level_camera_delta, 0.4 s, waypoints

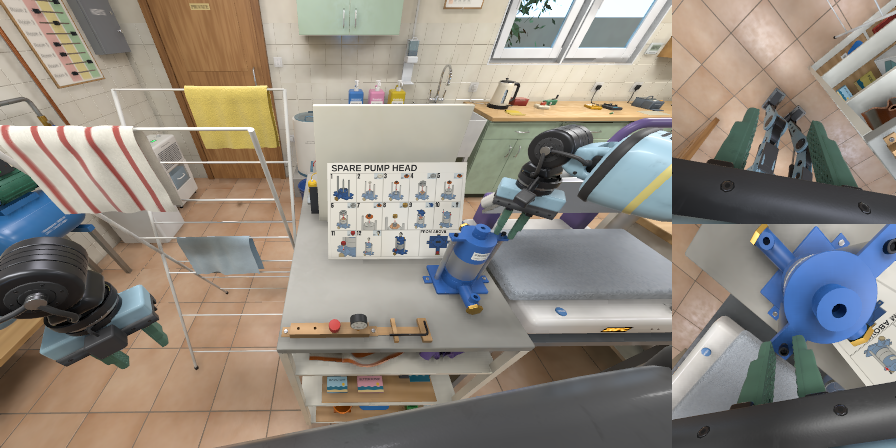R 410 371 415, 0 100 0, -83 0 55, 18. L -338 426 167, 1 100 1, 80 -1 60, 48. Base. Head -8 40. Camera 567, 0 64 77, 100 0 0

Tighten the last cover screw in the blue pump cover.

R501499500500408500500 L500500500 B500500500
